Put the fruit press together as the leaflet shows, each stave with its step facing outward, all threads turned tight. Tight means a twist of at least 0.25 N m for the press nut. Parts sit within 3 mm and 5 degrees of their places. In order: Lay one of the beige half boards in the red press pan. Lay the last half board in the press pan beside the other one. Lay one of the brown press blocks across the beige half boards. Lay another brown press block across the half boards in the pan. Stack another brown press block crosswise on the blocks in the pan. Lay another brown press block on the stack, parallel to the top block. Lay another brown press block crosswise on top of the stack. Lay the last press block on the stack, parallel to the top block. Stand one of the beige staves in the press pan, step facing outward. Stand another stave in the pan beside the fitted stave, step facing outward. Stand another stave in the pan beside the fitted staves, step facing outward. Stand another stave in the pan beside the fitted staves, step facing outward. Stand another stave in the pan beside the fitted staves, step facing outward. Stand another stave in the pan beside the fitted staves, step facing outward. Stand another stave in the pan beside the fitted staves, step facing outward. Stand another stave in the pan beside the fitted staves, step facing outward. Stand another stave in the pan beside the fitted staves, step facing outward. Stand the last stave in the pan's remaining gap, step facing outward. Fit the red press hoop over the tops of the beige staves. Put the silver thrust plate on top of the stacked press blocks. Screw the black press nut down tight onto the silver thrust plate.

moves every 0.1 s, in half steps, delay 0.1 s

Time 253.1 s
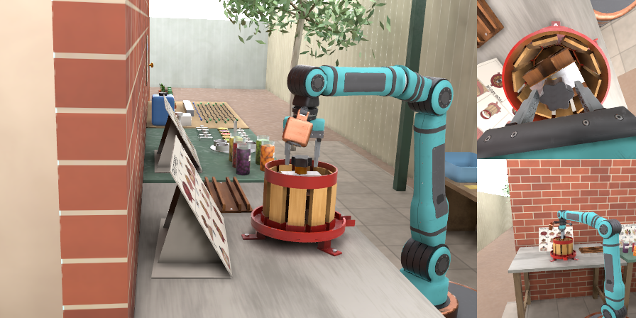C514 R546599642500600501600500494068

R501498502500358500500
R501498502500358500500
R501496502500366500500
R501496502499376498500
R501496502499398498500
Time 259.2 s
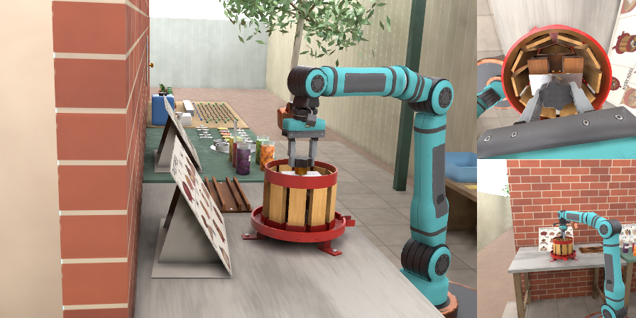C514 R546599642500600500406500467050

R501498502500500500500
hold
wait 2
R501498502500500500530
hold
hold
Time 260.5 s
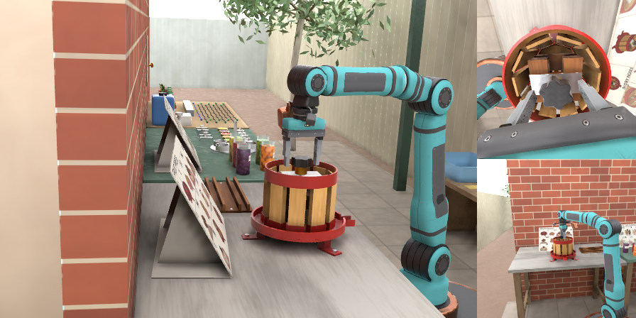C514 R546597642500600500405500468080

R501400502
R504386503
R504384503
R504390503
R501410502
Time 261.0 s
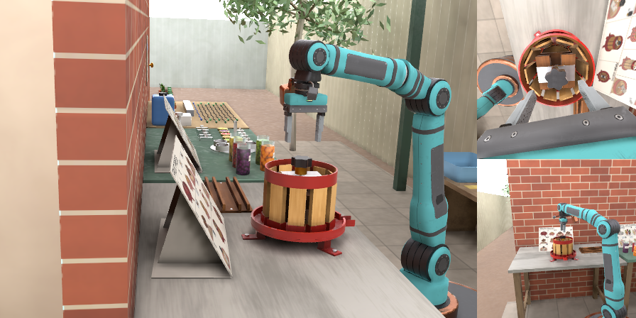C514 R546577642500600500405500469080

R501434502
R502460504
hold
hold
hold
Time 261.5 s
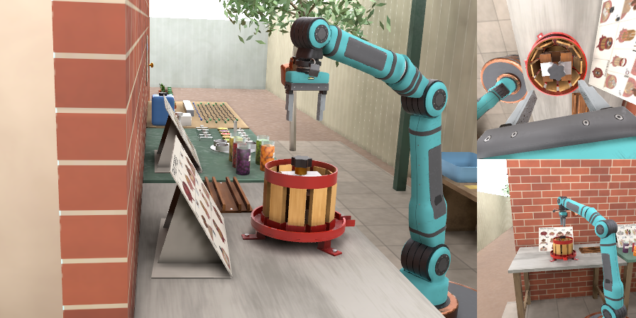C514 R546567642500600500405500469080

hold
hold
hold
hold
hold
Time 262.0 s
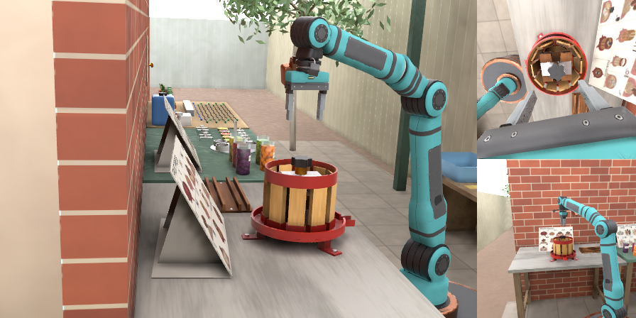C514 R546567642500600500405500469080

hold
hold
hold
hold
hold
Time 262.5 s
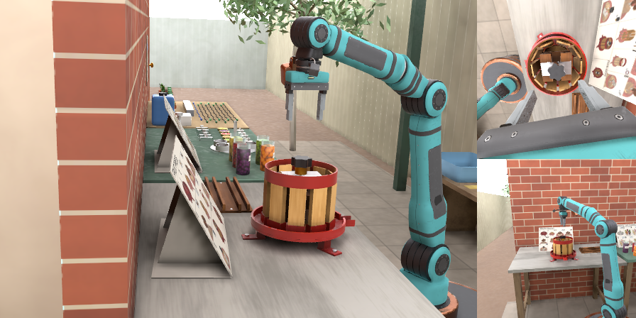C514 R546567642500600500405500469080

done
